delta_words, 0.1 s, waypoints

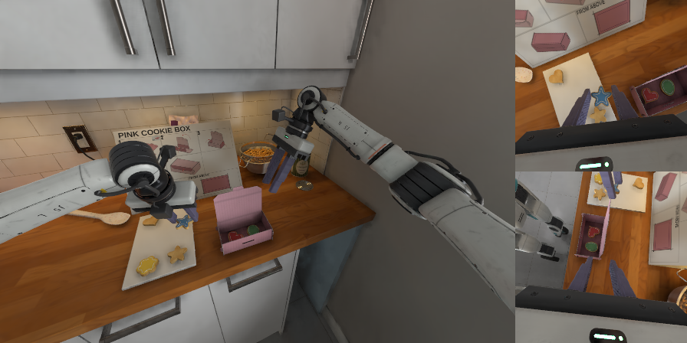R 39 308 434, -39 91 -15, -36 0 93, 40. L -210 368 354, -5 90 43, 99 0 12, 49. Base. Camera 458, 0 52 86, 100 0 0

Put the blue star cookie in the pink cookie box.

R right 0 tipaway 0 L right 39 up 6 near 33 tipnear 1 ccw 1 close 10 B500500500
